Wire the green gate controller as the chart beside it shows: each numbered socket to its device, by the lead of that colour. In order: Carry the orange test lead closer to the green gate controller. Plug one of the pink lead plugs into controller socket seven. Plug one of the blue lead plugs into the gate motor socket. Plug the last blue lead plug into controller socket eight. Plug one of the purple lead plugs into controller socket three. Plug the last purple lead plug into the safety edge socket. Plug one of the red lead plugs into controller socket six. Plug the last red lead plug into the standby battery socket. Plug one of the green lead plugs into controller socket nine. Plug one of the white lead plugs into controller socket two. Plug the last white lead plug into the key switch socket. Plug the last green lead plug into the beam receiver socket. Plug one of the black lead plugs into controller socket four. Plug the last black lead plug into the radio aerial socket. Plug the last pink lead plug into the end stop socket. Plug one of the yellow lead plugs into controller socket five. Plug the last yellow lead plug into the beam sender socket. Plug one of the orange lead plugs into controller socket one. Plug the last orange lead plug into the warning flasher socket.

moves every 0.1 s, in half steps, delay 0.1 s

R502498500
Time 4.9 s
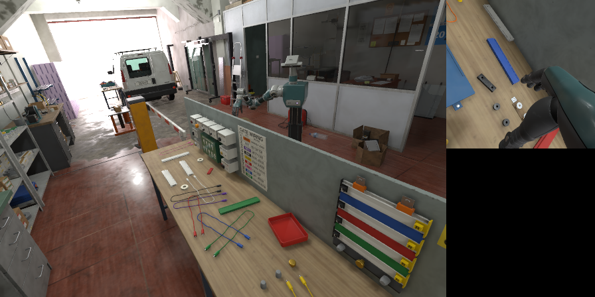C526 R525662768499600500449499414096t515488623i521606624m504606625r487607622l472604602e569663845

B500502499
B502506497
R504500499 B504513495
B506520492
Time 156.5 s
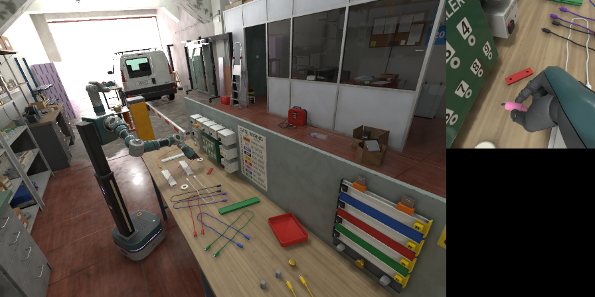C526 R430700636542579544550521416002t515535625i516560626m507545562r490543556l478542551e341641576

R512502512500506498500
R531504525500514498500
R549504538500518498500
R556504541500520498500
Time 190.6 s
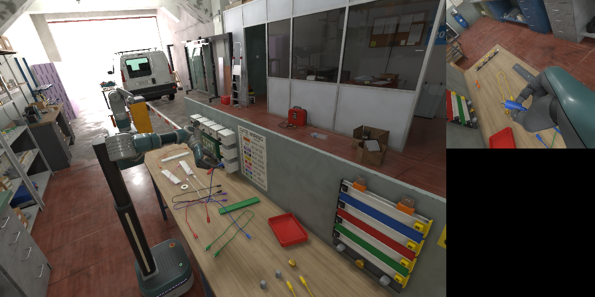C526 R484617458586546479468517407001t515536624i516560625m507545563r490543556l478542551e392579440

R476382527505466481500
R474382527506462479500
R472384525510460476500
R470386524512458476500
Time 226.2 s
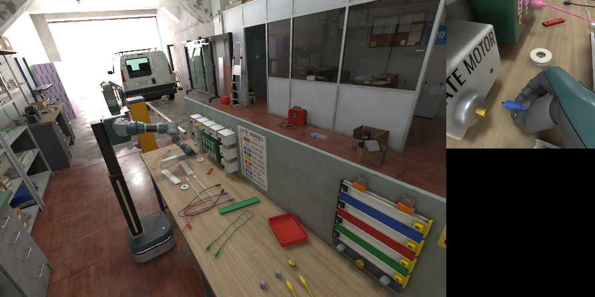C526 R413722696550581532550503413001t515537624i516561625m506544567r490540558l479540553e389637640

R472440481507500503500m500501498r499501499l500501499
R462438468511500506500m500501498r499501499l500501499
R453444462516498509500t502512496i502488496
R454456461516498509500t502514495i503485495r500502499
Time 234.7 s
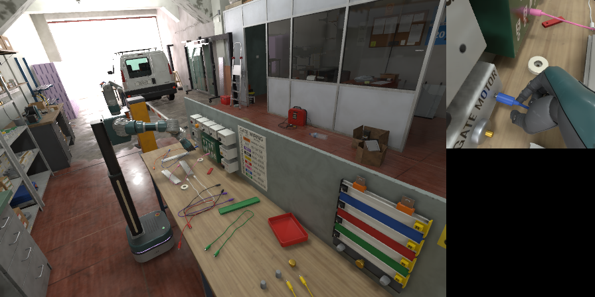C526 R414709695540581542549519415002t515534624i516558625m506544574r490540566l479539560e393628627

Rt500503500i501496500
Rt500503500i501495500
Ri500496500
Rt500503501i500497500
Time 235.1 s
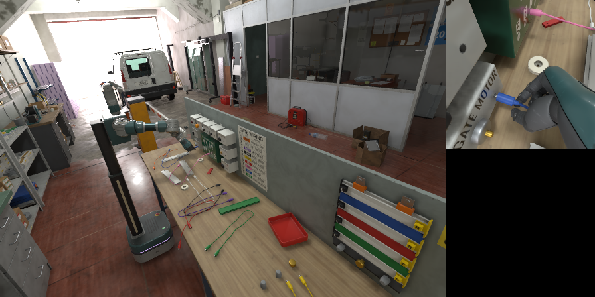C526 R414709695540581542549519415000t515537624i517553626m506544574r490540566l479539560e393628627

Rt500503501i500498500
R496496499t500504500i501495498
R495492497500500502500t500506499
R496492499t500507500
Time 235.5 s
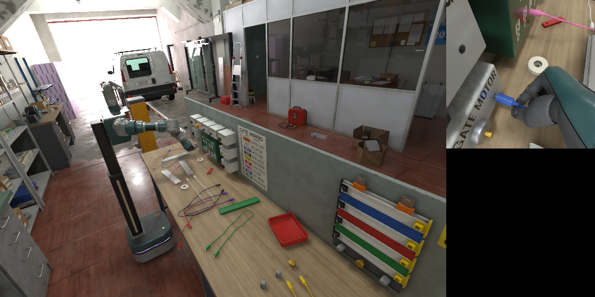C526 R414709694540582542549519415000t515539625i517551625m506544574r490540566l479539560e394628627

R500492502i500497499
R503496504t500507499i500501500
R507498505t501509497i501494498m500500499r500500499l500500499
R509500506t502513495i502487496m500500497r500500497l500500497
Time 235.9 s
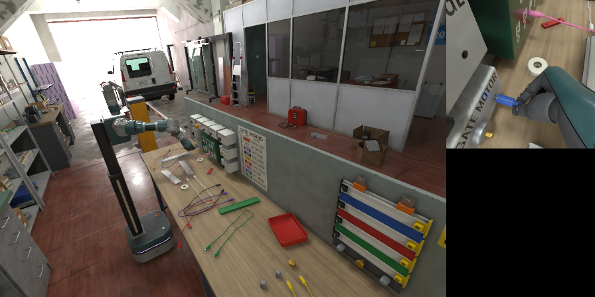C526 R414708694539582542549520415000t514543626i516554626m506544574r490540566l479539560e394627626

R510500508t503517493i503481493
R505500507t504519493i504479492m500500497r500500497l501500497
R508498509t504519493i503479491m500500497r500500497l501501498
R510496510m500500497r500500497l501501498
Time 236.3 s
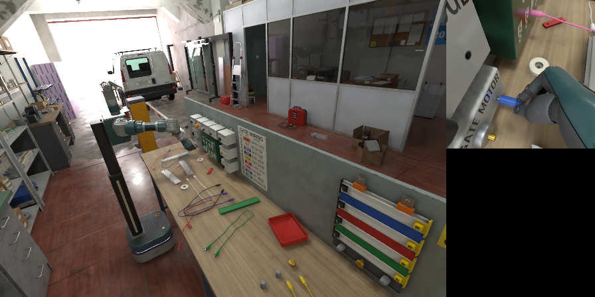C526 R415709695539582542549520415000t513544625i517553626m506544571r490540563l479539556e394627627

R510498510m500500497r500500497l500500498
Rm500500497r500500497l500500498
Rm500500497l500500498
R506494509m500500497r500501498l500501498
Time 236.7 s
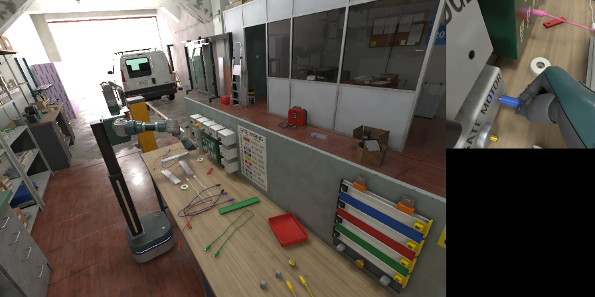C526 R416709695539582541548520415000t511546624i517553626m506544567r490540559l479540554e393628627

Rm500500497r500501498l500501498
Rm500500497
R508490511m500501498r499501499l500501499
R513486514502498498500
R515482518501498496500r499501499
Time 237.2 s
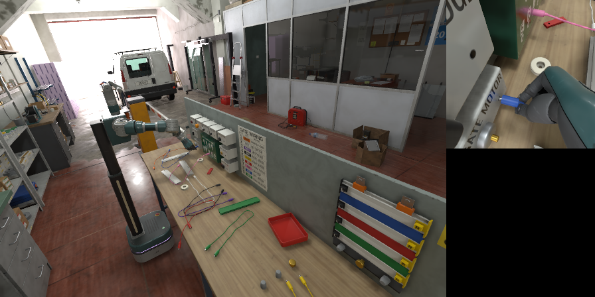C526 R416709695539582541548520415000t510546624i517553626m506545564r490541557l478541551e393628628

R515482518r500502499
R515484518
hold
hold
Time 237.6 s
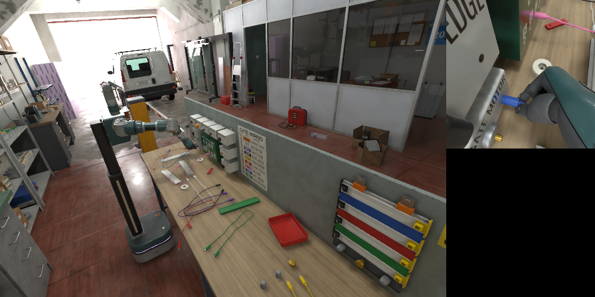C526 R417708696539582541549519415000t511546624i516554626m506546563r490543556l478542551e393627628

hold
R508490511t506514495i504481493m500499500
R506490509t505501499i501493497m500500502r500498503l501499503e502486498
R505490507t504485501i499507499m500499505r500499505l501497505
R505488507t504481500i499512499m500498509r500498506l500498504
R498478502t505481500i499514499m500499507
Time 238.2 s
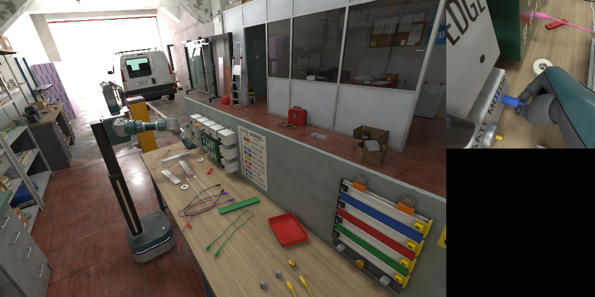C526 R417707697540582542549520415000t511543624i516556626m506545566r490541559l479540554e393626629

R489466496t501490499i499510499m500500505r500500502l500500502
R477456488t500497500i500503500r500500502
R468454481r500500502
R460454479r500500502l500500502
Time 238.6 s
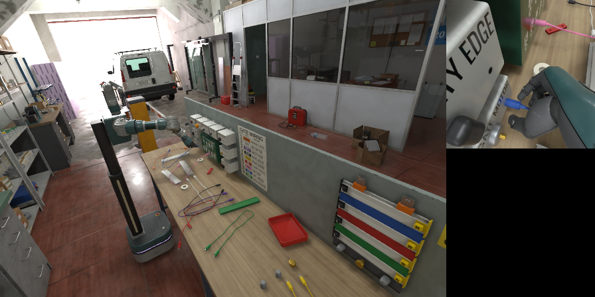C526 R416701696540581542549520415016t515525624i515569625m506544573r490541563l478539557e394622627

R457458477i500499500r500500502
R464468480
R473478485l501500501
R485488495
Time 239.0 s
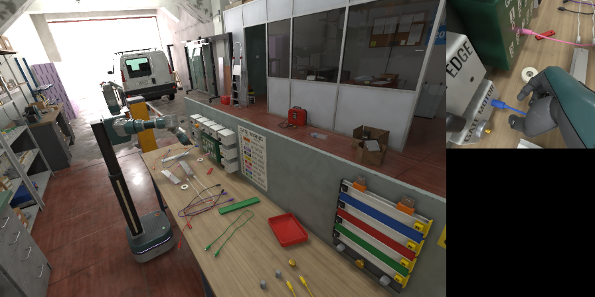C526 R408693691540581542550520415015t515526624i515568625m506544574r490540566l478539559e395617622

hold
hold
hold
R475494517498492500500t500499500i500501500
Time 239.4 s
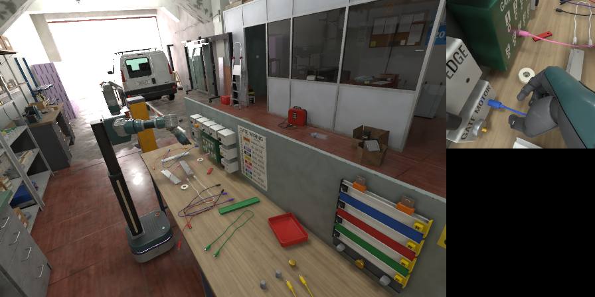C526 R407691690540581542549520415015t515526624i515568625m506544574r490540566l479539559e395617622

R449488533496484501500
R422484553494476499500
R406488564493472497500
R396496567495470495500
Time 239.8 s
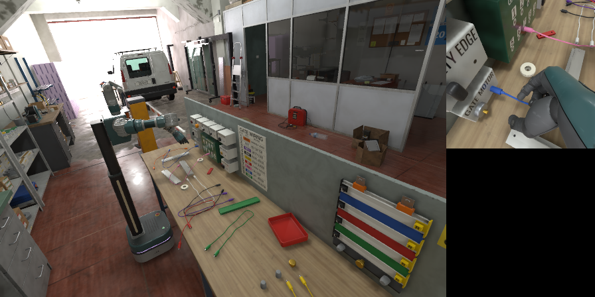C526 R398689696536583544558518420016t515525624i515569625m506544574r490540566l479539559e394616628

R394504564496472491500
R390516556498472486500
R389530550501472484500
R390544542505470483500
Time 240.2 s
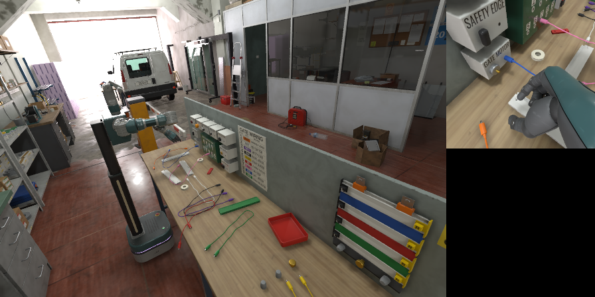C526 R376690710531582548574511434016t515525624i515569625m506544574r490540566l479539559e388619647

R395554535507468482500e453570567
R409560524507460484500e465594531
R425562513506454489500e482588499
R450550505501450496500e501542484
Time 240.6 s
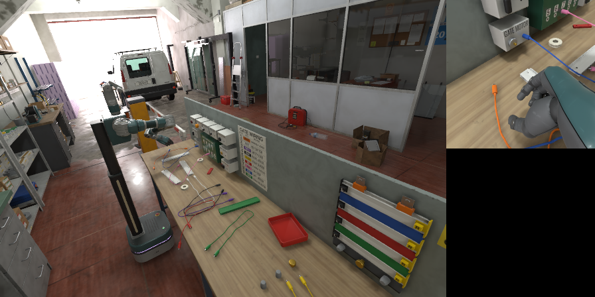C526 R355701718528576558589503454016t515525624i515569625m506544574r490540566l479539559e378633661

R472536501496450501500
R490522500491454504500
R498512500489458504500
R502504500489468504500
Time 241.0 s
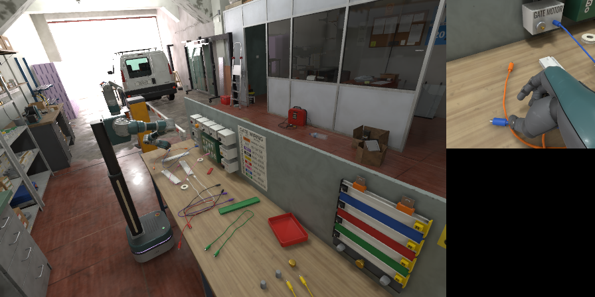C526 R347709719507577563599502487016t515525624i515569625m506544574r490540566l479539559e380636659

R500502500492478503500
hold
hold
hold
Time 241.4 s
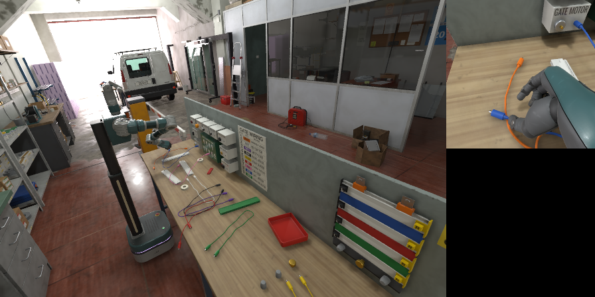C526 R347710719495581559600503504016t515525624i515569625m506544574r490540566l479539559e383630656

R494520523498502500500t500502500i499498500
R488542545498504500500t500504499i500497499
R486556549498506498500t501508498i501493498m500499498r500500498l500500498e471566519
R488556537500504498500t500501500i500499500m500499501r500499500l500500501e479580496
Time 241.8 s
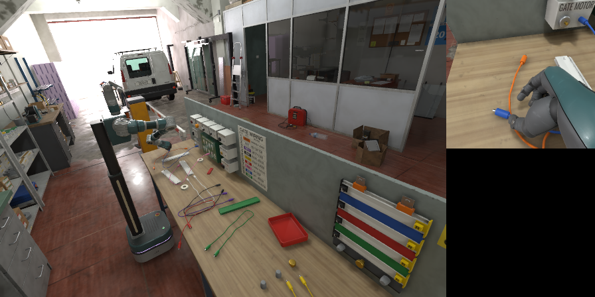C526 R346715723496581558600504502014t515527624i515568625m506544574r490540566l479539559e380633659

R495538517t500503500i500497500m500499500r500500499l500500499e488558488
R499514504t500505499i500495499m500500497r500500498l500501498
Rt500497501i500501501m500501501r500500501l500500501
Rl500500501
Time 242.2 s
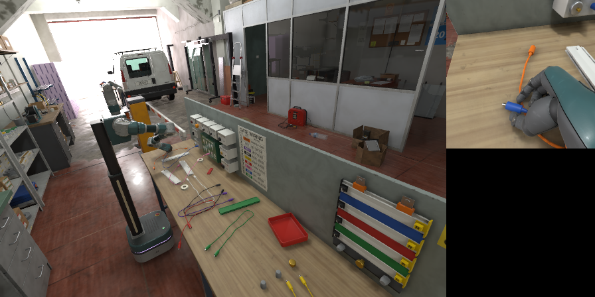C526 R345722728497581558600503501006t515532623i516563624m507543573r490540564l479539558e377644658

Ri499504501m500500502
Rt500498500m500500501
hold
R498502500i500501500
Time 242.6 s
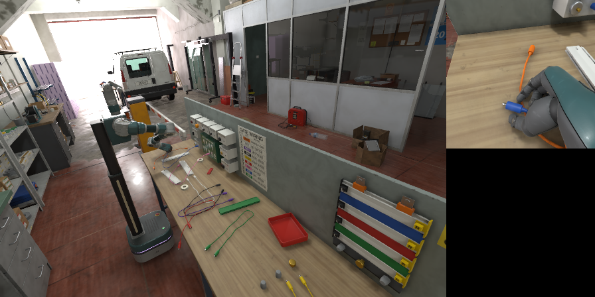C526 R345722728497581558600503501012t515527625i515566625m507543574r490540566l479539559e377644658

hold
R498504498
hold
R498502500
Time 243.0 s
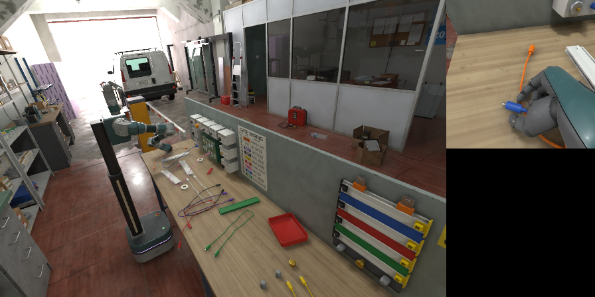C526 R345723728497581558600503501012t515527624i516566625m507544575r490540566l479539559e377644658

hold
Ri499502501
Rt500505500i500497500
hold
Ri500495500
Rt500504500
Rt500504500i500495500
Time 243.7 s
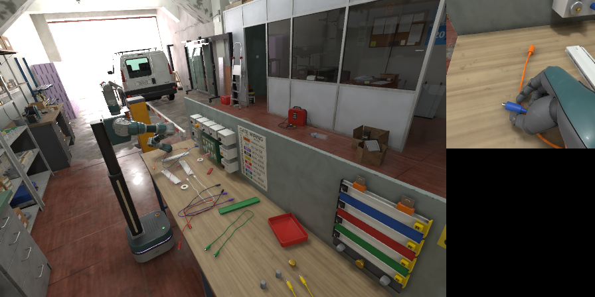C526 R345723728497581558600503500007t515532624i516564625m507544575r490540566l479539559e377644658

Rt500504500i501494500
Rt500502500i501494500
Rt500504499i501495498m500500499
Rt500509497i501490496m500500497r500501498l500500499
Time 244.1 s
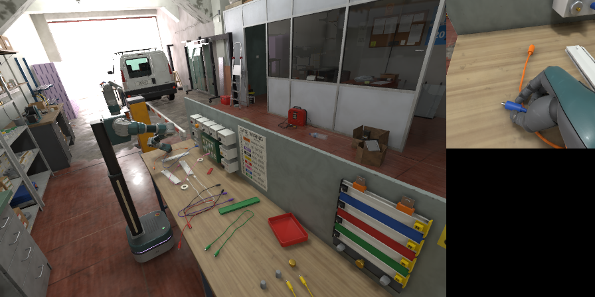C526 R345723728497581558600503501003t515534625i516560626m507544575r490540566l479539559e377645658

R496502501t500512497i501488496r500500497l501500497
Rt500508498i501492498m500500497
R498502498t500506498i501494498m500500497r500500497
Rt500508498i501492498m500500497r500500497l500500498
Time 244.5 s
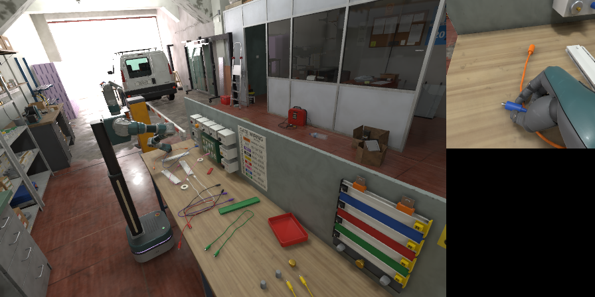C526 R345723728497581558600503501002t515534625i516559626m507544572r490540563l479539557e377645658

R498502500i501491497m500500497r500500497l500500498
Rt501510497m500500497r500500497l500500498
Rt501512497i502489497m500500497r500500497l500501498
Rt501513496i502489496m500500497l500501498
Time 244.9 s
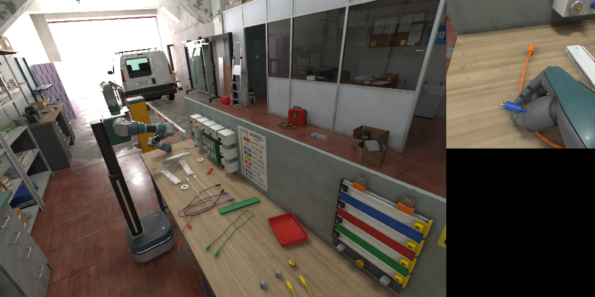C526 R345723728497581558600503501002t515534625i516558626m507544567r491540560l479540554e377645658

Rt501513496i502488496m500500497r500501498l500501498
hold
R506488509496500501500m500501498l500501499
R518470523488500502500r499501499l500501499
R535460538482500501500t501511497i502490497
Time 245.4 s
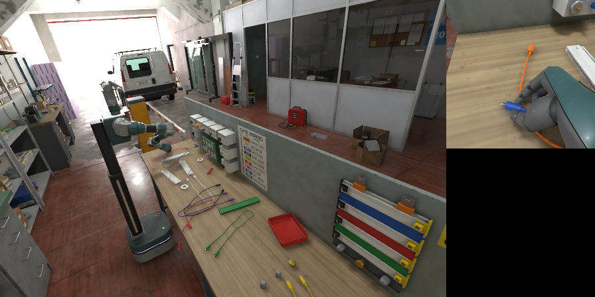C526 R345722728497582557600504501002t515534625i516558626m507544564r491541557l478541552e377644658

R543460549478498500500t501507498i501493498r499502499e507464507
R536472542480498502500t501506498i501494498m500500501r500501501l501500501e504488499
R518486521m500499502r500500502l501499502e503500495
Rm500499503
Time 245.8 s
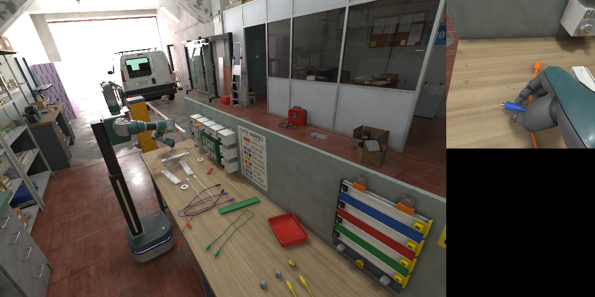C526 R353715737496589545600505501003t515534625i516559626m507545563r490542557l478542551e378637659

hold
hold
hold
hold
R498502498
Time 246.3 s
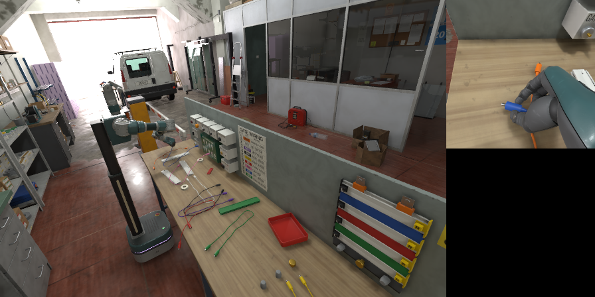C526 R354715737495589545600505501002t515534625i516559626m507544566r490542559l479541553e379637659

hold
R498500498
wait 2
R499470492t502511497i501490497
R499440484t502512496i501489496m500500499r500501499l500500499
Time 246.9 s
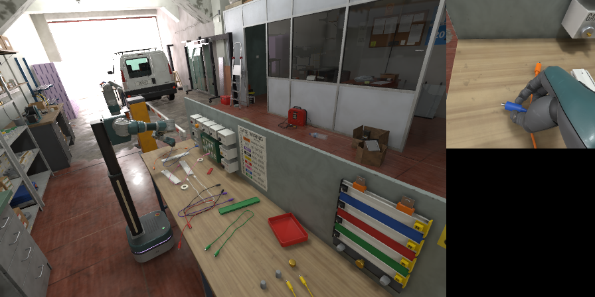C526 R354715737495589545600505501002t515534625i516559626m507544566r490542559l479541553e379638659

R505410469504508509500m500501498r500501498l500501499
R512396451508516521500t502514495i502486495l500501498
R521392437512526530500t502513496i502487496m500501498
R526402430514534534500t502515495i503485495
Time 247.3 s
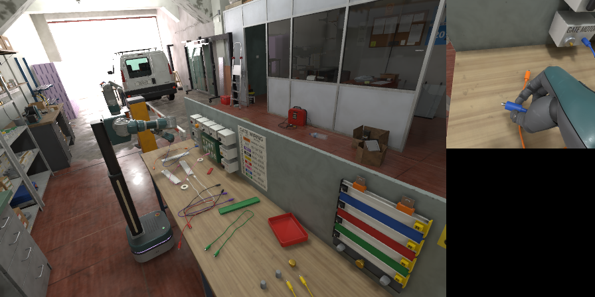C526 R355698731492588547599512495002t515534624i516558625m507545565r490543557l478542552e385629652

R532416427514542532500t502517495i503483494r500501499
R536426427511546528500t502520493i503481492
R538438426510548525500t503522492i503479491
R540450426510550521500t503524491i504477490
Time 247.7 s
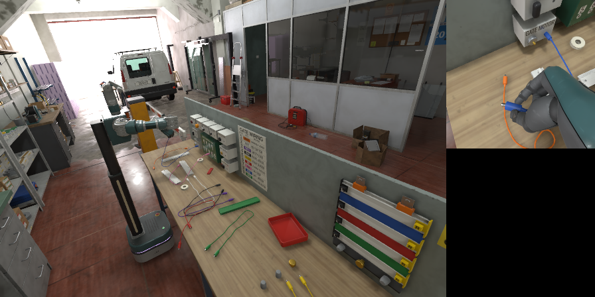C526 R362680716488580559589535471002t515535624i516558626m507545563r490543556l478542551e393623632

R547460421507552517500
R552468416506552513500
R557478409504554509500t504523491i502476489
R562488404501552506500
